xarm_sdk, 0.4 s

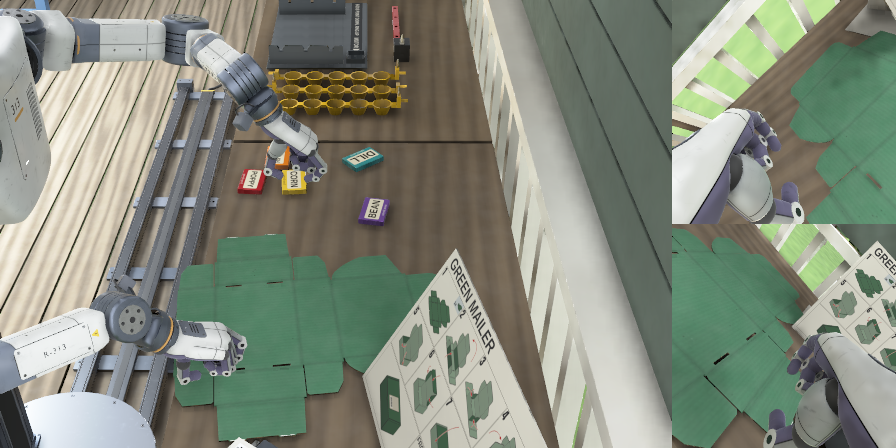R 434 -298 88, 13 4 -99, 94 32 13, 27, tips 16 17 109, 17 74 107, 6 44 74, -10 40 66, -21 39 59. L 570 80 203, -10 2 -99, -98 14 10, 23, tips 16 -20 107, 17 -73 107, 6 -43 73, -10 -40 65, -21 -40 58. Base. Camera 594 -1327 1135, 3 80 -59, 100 -5 -1
right.set_servo_cartesian([434.3, -298.2, 87.6, 172.4, 0.1, 108.8])
right.set_gripper_position(239)
right.move_thumb(15.6, 17.0, 108.7)
right.move_index(16.6, 74.3, 106.9)
right.move_middle(6.0, 43.6, 73.8)
right.move_ring(-9.9, 40.2, 65.6)
right.move_little(-21.4, 39.2, 59.1)
left.set_servo_cartesian([569.7, 79.6, 202.5, 174.2, 0.3, -98.2])
left.set_gripper_position(207)
left.move_thumb(16.1, -19.9, 107.4)
left.move_index(16.6, -73.1, 107.1)
left.move_middle(6.0, -43.5, 73.0)
left.move_ring(-9.9, -40.2, 64.8)
left.move_little(-21.1, -39.6, 58.3)
base.move(0.0, 0.0, 0.0)

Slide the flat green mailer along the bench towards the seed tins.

right.set_servo_cartesian([434.4, -298.2, 74.7, 172.4, 0.1, 108.7])
right.set_gripper_position(254)
right.move_thumb(15.6, 16.5, 106.8)
right.move_index(15.5, 76.9, 107.6)
right.move_middle(6.0, 43.5, 74.5)
right.move_ring(-9.9, 40.2, 66.5)
right.move_little(-21.0, 39.5, 59.3)
left.set_servo_cartesian([543.6, 124.5, 111.5, 172.4, 0.1, -101.0])
left.set_gripper_position(246)
left.move_thumb(15.8, -17.2, 106.5)
left.move_index(16.1, -77.0, 107.6)
left.move_middle(6.0, -43.5, 74.4)
left.move_ring(-10.0, -40.2, 66.1)
left.move_little(-21.2, -39.3, 59.6)
